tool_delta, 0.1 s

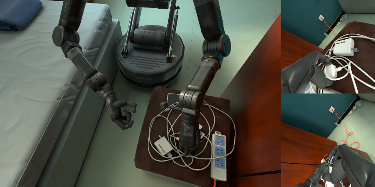R -62 577 227, 96 -4 -27, -23 41 -88, 14, tips 17 26 107, 18 68 108, 6 44 74, -10 40 66, -22 39 60. L 139 729 158, 19 98 -9, 24 4 97, 36, tips 6 -15 124, 27 -64 127, 7 -69 127, -10 -43 56, -22 -42 51. Camera 1147, -7 87 49, 100 8 0

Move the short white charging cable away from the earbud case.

R500502500500500500501t500500500i500500500m500500500r500500500l500500500 L501501504499500500485t512454485i494522492m498525489r500500500l501500500
